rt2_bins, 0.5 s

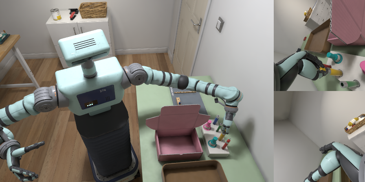R 413 -244 1268, 29 95 10, 96 -29 -2, 81, tips 13 -10 103, 18 89 104, 3 90 105. L 451 600 944, 16 15 -98, -70 72 -1, 6, tips 13 -31 105, 20 -48 105, 5 -50 105. Base. Camera 751 -40 1804, -65 26 -72, 39 92 -2

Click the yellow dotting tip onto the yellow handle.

0 128 127 128 128 128 128 0 128 128 128 128 128 128 128 128 128 129 128 120 132 138 128 255 128 123 125 127 130 126 128 130 126 128 128 128
